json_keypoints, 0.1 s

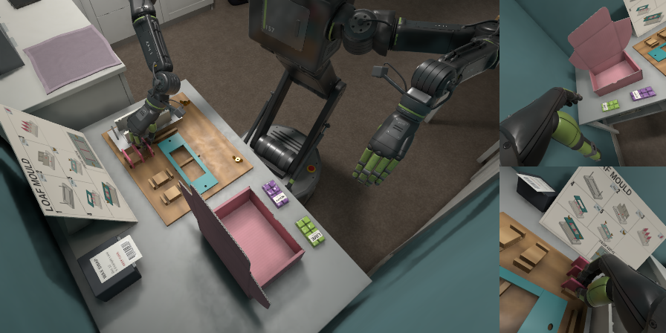R 582 -174 61, 12 -2 -99, 97 -21 12, 1, tips 15 38 124, 24 54 125, 6 54 126, -10 40 61, -21 39 55. L 345 441 289, 0 0 -100, -100 0 0, 96, tips 15 12 123, 21 -106 124, 4 -106 125, -13 -107 122, -28 -104 102. Base. Camera 874 468 942, -43 -31 -85, -63 78 3
{"right": {"points": [567.1, -171.5, 179.7, 571.4, -171.9, 59.3, 591.8, -176.2, 61.9], "thumb": [14.9, 37.8, 123.8], "index": [23.7, 54.1, 124.8], "middle": [5.6, 53.7, 125.6], "ring": [-9.7, 39.8, 61.2], "little": [-20.6, 39.1, 55.3]}, "left": {"points": [345.5, 441.2, 409.0, 287.2, 441.0, 289.1, 403.2, 441.0, 288.9], "thumb": [15.0, 12.0, 123.1], "index": [21.1, -105.7, 124.2], "middle": [4.0, -106.2, 125.3], "ring": [-12.5, -106.9, 121.5], "little": [-28.1, -104.4, 102.2]}, "base": [0.0, 0.0, 0.000]}

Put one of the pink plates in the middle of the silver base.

{"right": {"points": [567.1, -171.8, 196.2, 572.0, -172.2, 75.9, 591.4, -176.4, 78.4], "thumb": [16.8, 51.9, 118.9], "index": [22.2, 47.3, 122.2], "middle": [5.2, 45.4, 121.4], "ring": [-9.7, 40.3, 58.2], "little": [-20.7, 39.6, 53.4]}, "left": {"points": [345.5, 441.3, 408.9, 287.3, 441.1, 289.0, 403.3, 441.1, 288.9]}, "base": [-0.1, -0.1, 0.000]}
